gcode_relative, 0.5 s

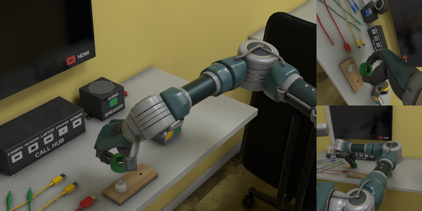R 599 -32 90, 7 -38 -92, 98 19 0, 44, tips 15 15 125, 23 74 126, 6 74 125, -10 43 56, -22 41 51. Base. Camera 123 648 773, 40 -74 -54, -88 -48 0

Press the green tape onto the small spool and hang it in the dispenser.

G91 G1 X-7.8 Y5.1 Z-1.5 A0.0 B-0.1 C-0.2 S28.6
M100 (thumb) -1.9 -11.6 6.0
M100 (index) 1.5 6.0 2.0
M100 (middle) 0.4 6.1 2.2
M100 (little) -0.4 1.0 -1.0
